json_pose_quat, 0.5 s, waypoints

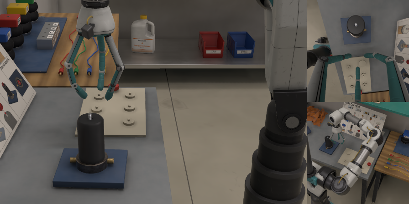R 466 127 147, 1 0 -100, 87 -49 1, 49, tips 0 -31 199, 27 15 199, -27 16 200. Base. Camera 250 1069 606, 8 -89 -45, -99 -10 2
{"arm": {"position": [0.466, 0.127, 0.147], "rotation": [0.001, 0.863, 0.505, 0.004], "gripper": 0.049, "thumb": [0.000, -0.031, 0.199], "index": [0.027, 0.015, 0.199], "middle": [-0.027, 0.016, 0.200]}, "base": [0.000, 0.000, 0.000]}

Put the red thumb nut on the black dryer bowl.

{"arm": {"position": [0.479, -0.092, 0.085], "rotation": [0.001, 0.781, 0.625, -0.004], "gripper": 0.044, "thumb": [0.000, -0.029, 0.200], "index": [0.025, 0.015, 0.199], "middle": [-0.025, 0.015, 0.200]}}
